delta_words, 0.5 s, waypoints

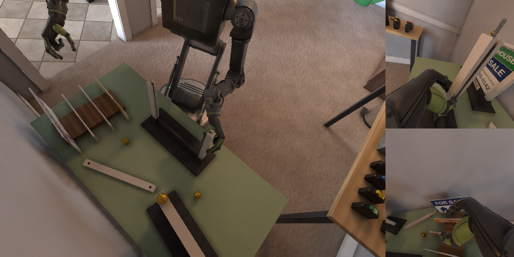R -454 637 627, 56 57 -60, -79 14 -60, 46, tips 15 16 124, 23 77 126, 6 78 126, -10 40 66, -21 39 60. L 133 786 290, -50 55 -67, -80 0 60, 17, tips 15 -29 124, 24 -61 126, 6 -63 125, -10 -43 56, -22 -42 51. Base. Camera 961, 9 90 43, 100 -10 0

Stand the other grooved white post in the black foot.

R right 0 tipaway 0 open 26t500483501i500518501m500514501r499504526l500500515 L right 1 down 1 tipaway 0 close 14t504472489i497516494m499514494r500500500l501500501 B500500500
